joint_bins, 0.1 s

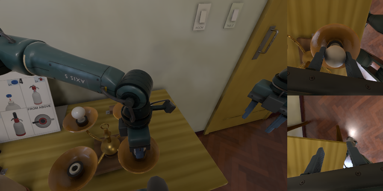R joints 122 68 -117 114 -79 88 93, 401 -321 215, 1 0 -100, -76 -64 -1, 54. L joints 106 23 -102 124 -81 77 -160, 313 39 172, 0 -1 -100, -98 -22 0, 45. Torso joints 349. Base. Camera 114 7 528, 77 7 -63, 9 -100 0

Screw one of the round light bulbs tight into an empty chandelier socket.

128 128 128 128 128 128 128 125 128 128 128 128 128 128 127 139 128 128 128 128
